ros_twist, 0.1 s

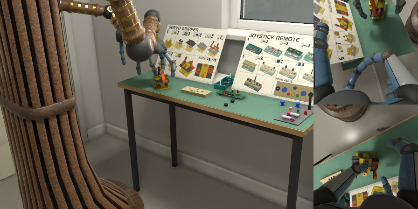R 560 45 84, 0 0 -100, 92 40 0, 72, tips 0 3 177, 95 0 179, 0 95 179, -94 0 179. L 657 286 147, 26 -56 -79, -91 -43 0, 0, tips 0 8 162, 131 0 169, 0 -8 162, -131 0 169. Base. Camera -637 -1315 629, 61 70 -37, 74 -67 -6

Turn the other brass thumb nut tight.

right_twist: {linear: {x: -0.004, y: -0.005, z: -0.002}, angular: {x: -0.01, y: 0.02, z: -1.90}}
right_gripper: {position: 0.075}
right_thumb: {thumb_x: 0.000, thumb_y: 0.000, thumb_z: 0.000}
right_index: {index_x: 0.000, index_y: 0.000, index_z: 0.000}
right_middle: {middle_x: 0.000, middle_y: 0.000, middle_z: 0.000}
right_ring: {ring_x: 0.000, ring_y: 0.000, ring_z: 0.000}
left_twist: {linear: {x: 0.000, y: 0.000, z: 0.000}, angular: {x: 0.00, y: 0.00, z: 0.00}}
left_gripper: {position: 0.000}
left_thumb: {thumb_x: 0.000, thumb_y: 0.000, thumb_z: 0.000}
left_index: {index_x: 0.000, index_y: 0.000, index_z: 0.000}
left_middle: {middle_x: 0.000, middle_y: 0.000, middle_z: 0.000}
left_ring: {ring_x: 0.000, ring_y: 0.000, ring_z: 0.000}
cmd_vel: {linear: {x: 0.000, y: 0.000}, angular: {z: 0.00}}
